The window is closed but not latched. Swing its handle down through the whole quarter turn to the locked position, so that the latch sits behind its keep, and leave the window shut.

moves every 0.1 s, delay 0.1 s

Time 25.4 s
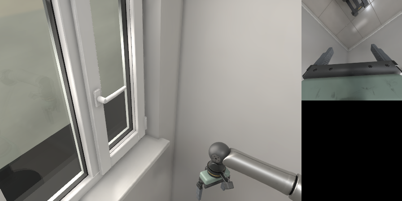C532 R563712409500600500408500461110e635667356

hold
B505500500
B517500500
B532500500
B545500500
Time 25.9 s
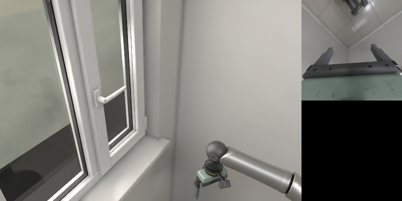C532 R559712411499600500408500461110e633667357

B553500500
B555500500
B551500500
B542500500
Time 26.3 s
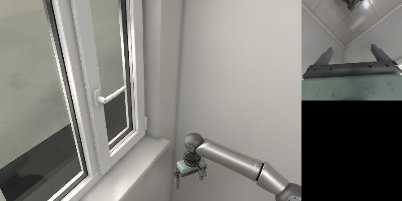C532 R539713424500600500408500461110e614667369

B530500500
B514500500
hold
hold
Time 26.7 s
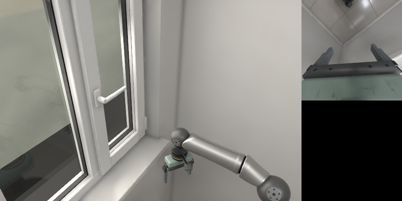C532 R530713430500600500408500461110e602667377

hold
hold
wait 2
R499499501501501501500
R494496504503503504500
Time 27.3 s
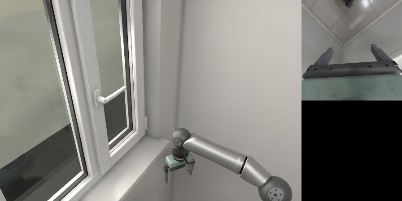C532 R530712430500600500408500461110e603667377

R485490509505507509500
R477482514508511514500e504500498
R470472518511514520500e507500497
R465461521512517526500e508499494
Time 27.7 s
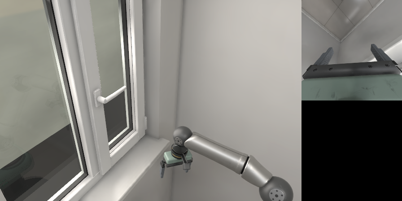C532 R524708434487599509405490471110e603666376

R461449522512519531500e508498492
R461435522511520536500e509497491
R465423518509518540500e510497490
R471415513507516542500e510498490
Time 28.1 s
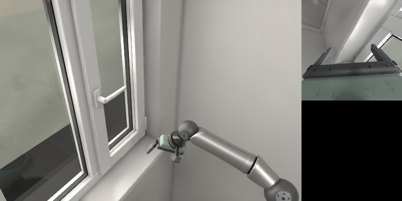C532 R508686443452581534413451492110e606665373

R478410507505513542500e509498490
R486410500503510540500e508498490
R493416495502506537500e508498491
R499426492502503533500e507499492
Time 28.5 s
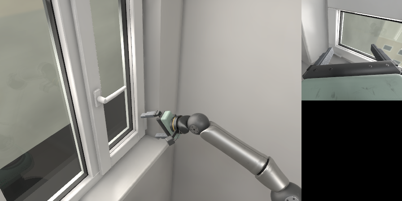C532 R498648447423538552457410501110e610664368

R503439491501501527500e506500494
R503456491501500519500e504500496
R503475495501500511500
R502490498501500505500
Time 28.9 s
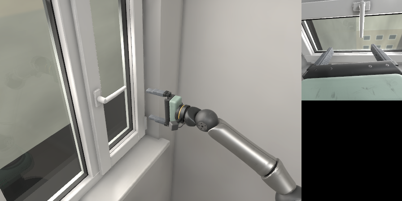C532 R498621443416504554496400501110e612664366

hold
hold
R490498502500500500460
R478495505500500500460
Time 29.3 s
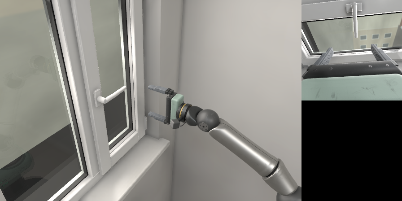C532 R499618442416500554500400500110e612664365

R465494509500500500466
R459493513
R456494516
R458495518500500500500
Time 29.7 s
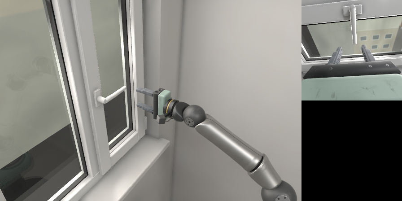C532 R485616446416500554500400500055e598662370

R463497518
R470498516
R478500513
R485501510
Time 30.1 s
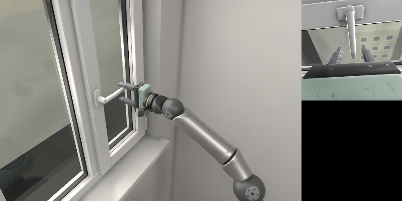C532 R469614454416500554500400500055e579665379

R492500505
hold
hold
hold
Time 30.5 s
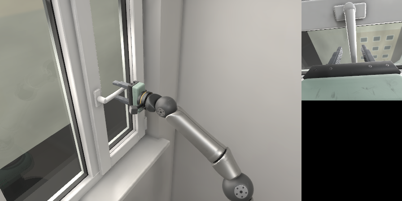C532 R465614457416500554500400500055e573666381

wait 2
R501500500
R501499500
hold
R500500500
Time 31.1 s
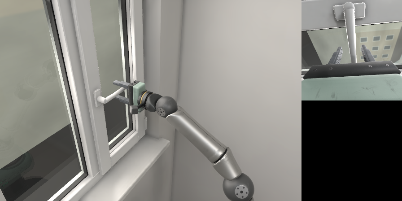C532 R465614456416500554500400500055e574666381

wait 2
R500500500500500500460
R500500500500500500460
R500500500500500500460
R500501500500500499479
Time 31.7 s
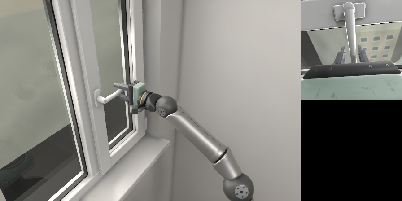C532 R465614457416500554500400500021e574666381

R498504501
R497504502
R496504502
R496503502
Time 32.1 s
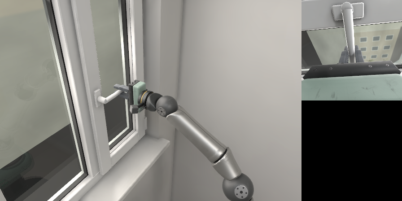C532 R465613456416500554500400500016e573666381

R496503502
hold
R495503503
hold
R495505503499500500500
R494508504498500501500
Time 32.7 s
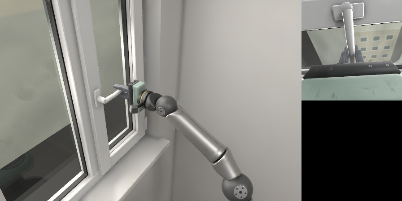C532 R465613457416500555500400500016e572666381

R493513504495500502500
R492520503491500504500
R491527502486500507500
R489531501484499508500
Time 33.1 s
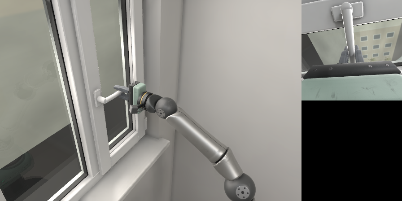C532 R465615457416498555507400507017e574666380

R488532499483499508500
R486532498482499508500
R485532496482499507500
R484531494482498507500
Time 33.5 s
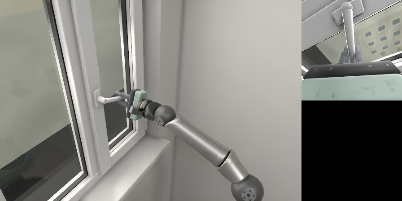C532 R464621455417497555523407530016e578663376

R483530493482498507500
R482529491483498507500
R481528490483498507500
R480527488482498507500
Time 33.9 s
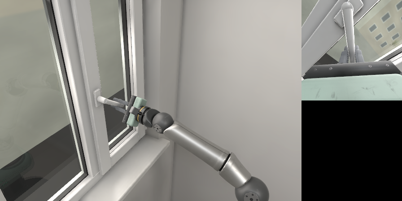C532 R462627452417497555537423551016e579660371

R479526487482498507500
R478525485483498507500
R478523484483498507500
R477522482483498507500
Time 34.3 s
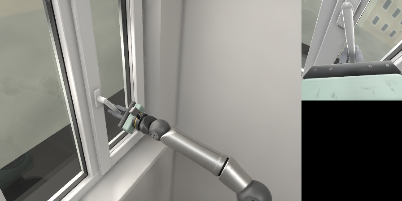C532 R459632448417497556548444568016e578657365

R476520481482497507500
R476519480482497508500
R476517479483497508500
R475515478484497507500
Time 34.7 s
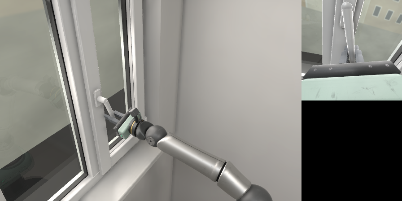C532 R456635443417498556554471579016e576655359

R476513479486497506500
R477512480488497505500
R478511481491497503500
R480510483493497502500
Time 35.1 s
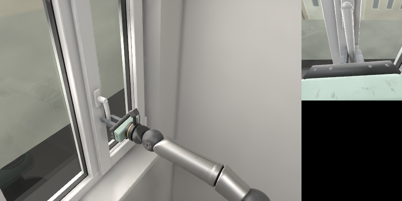C532 R454636439418498557557492582016e573654354

R480510483495497501500
R481510484496497500500
R480510483497497500500
R481509483498497499500
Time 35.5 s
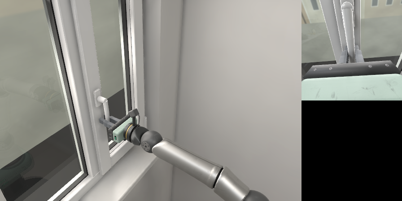C532 R453636438418498557557499582016e572653352

R480509482
R479509481
R478509479
R478509478
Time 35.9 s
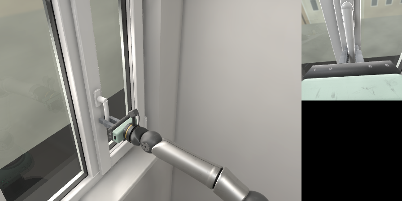C532 R453636438418498557557500582016e571653351

R477509477
R476509475
R475509475
hold
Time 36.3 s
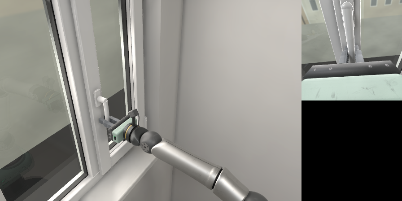C532 R453636438418498558558500582016e571653350

hold
R481510482498495498540
R486510488498495498540
R496506499499498499540
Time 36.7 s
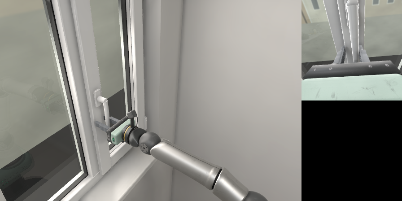C532 R450637434417500555555500583052e571653351

R506502507500499500540
R509500500500499501540
R513499496500499500514
R515499491500500500500
